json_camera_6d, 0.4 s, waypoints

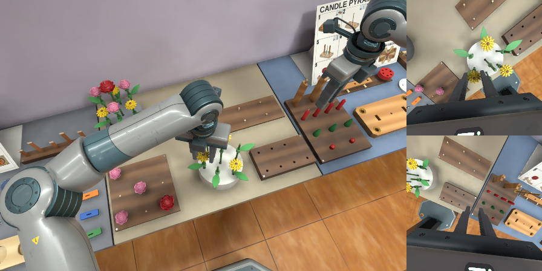R 342 -97 668, 2 48 88, 82 -51 26, 26. L 1 61 699, 2 49 87, 97 19 -13, 38. Base. Camera 793, -2 -48 -88
{"right": {"position": [0.342, -0.097, 0.668], "rotation": [-0.575, -0.714, 0.399, 0.818, -0.514, 0.260], "gripper": 0.026}, "left": {"position": [0.001, 0.061, 0.699], "rotation": [0.226, -0.854, 0.469, 0.974, 0.188, -0.127], "gripper": 0.038}, "base": [0.000, 0.000, 0.000]}

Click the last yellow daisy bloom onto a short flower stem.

{"right": {"position": [0.342, -0.097, 0.668], "rotation": [-0.575, -0.714, 0.399, 0.818, -0.514, 0.259], "gripper": 0.026}, "left": {"position": [0.001, 0.067, 0.708], "rotation": [0.226, -0.853, 0.469, 0.974, 0.188, -0.128], "gripper": 0.030}, "base": [0.000, 0.000, 0.000]}
